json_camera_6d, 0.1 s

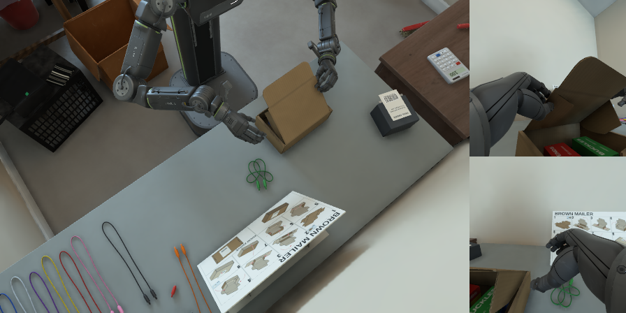R 76 -94 1083, 77 17 62, 37 68 -64, 66, tips 13 0 104, 18 79 106, 3 79 105, -10 79 102, -23 78 90. L 289 -250 1170, -57 82 -3, -42 -26 87, 0, tips 12 -38 101, 19 -48 105, 2 -49 105, -12 -50 102, -23 -46 92. Base. Camera 1939, 1 -33 -94
{"right": {"position": [0.076, -0.094, 1.083], "rotation": [0.528, -0.714, -0.459, 0.365, 0.679, -0.637], "gripper": 0.066, "thumb": [0.013, 0.000, 0.104], "index": [0.018, 0.079, 0.106], "middle": [0.003, 0.079, 0.105], "ring": [-0.010, 0.079, 0.102], "little": [-0.023, 0.078, 0.090]}, "left": {"position": [0.289, -0.250, 1.170], "rotation": [-0.701, -0.511, -0.497, -0.423, -0.264, 0.867], "gripper": 0.000, "thumb": [0.012, -0.038, 0.101], "index": [0.019, -0.048, 0.105], "middle": [0.002, -0.049, 0.105], "ring": [-0.012, -0.050, 0.102], "little": [-0.023, -0.046, 0.092]}, "base": [0.000, 0.000, 0.000]}

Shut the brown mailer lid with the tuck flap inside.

{"right": {"position": [0.090, -0.109, 1.072], "rotation": [0.558, -0.776, -0.293, 0.518, 0.602, -0.608], "gripper": 0.067, "thumb": [0.013, 0.000, 0.104], "index": [0.018, 0.079, 0.106], "middle": [0.003, 0.079, 0.105], "ring": [-0.010, 0.079, 0.102], "little": [-0.023, 0.080, 0.089]}, "left": {"position": [0.289, -0.248, 1.172], "rotation": [-0.700, -0.508, -0.502, -0.424, -0.270, 0.865], "gripper": 0.000, "thumb": [0.016, -0.063, 0.086], "index": [0.017, -0.032, 0.098], "middle": [0.004, -0.038, 0.100], "ring": [-0.011, -0.045, 0.100], "little": [-0.023, -0.046, 0.092]}, "base": [0.000, 0.000, 0.000]}
